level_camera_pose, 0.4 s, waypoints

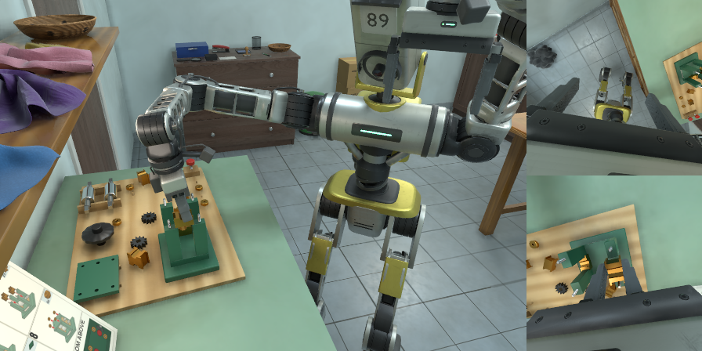R -175 489 662, 15 99 5, 32 0 -95, 26. L 247 181 522, 0 100 0, -91 0 40, 110. Base. Camera 1486, 0 51 86, 100 0 0
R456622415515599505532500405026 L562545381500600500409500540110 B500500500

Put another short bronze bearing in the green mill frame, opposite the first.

R456624415515599505532500405000
